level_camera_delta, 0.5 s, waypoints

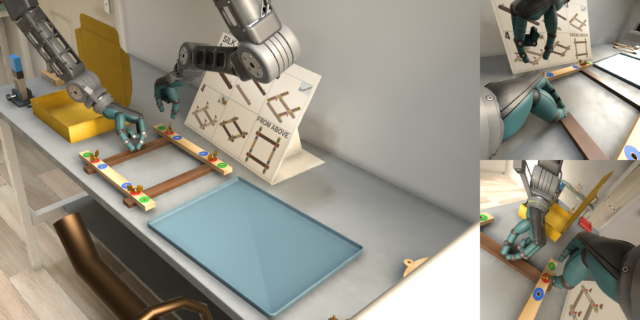R -203 702 1459, -5 100 4, -71 -6 71, 22, tips 15 22 124, 15 73 126, 6 43 74, -10 40 66. L -289 775 1385, 22 78 -59, -94 0 -35, 0, tips 20 -37 123, 17 -53 122, 7 -43 73, -10 -41 65. Base. Camera 1599, 0 51 86, 100 0 0

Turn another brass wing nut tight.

R513514488496494494499t500500500i500500500m500500500r500500499 L497509499501500501506t495505502i498491503m500500499r500500499
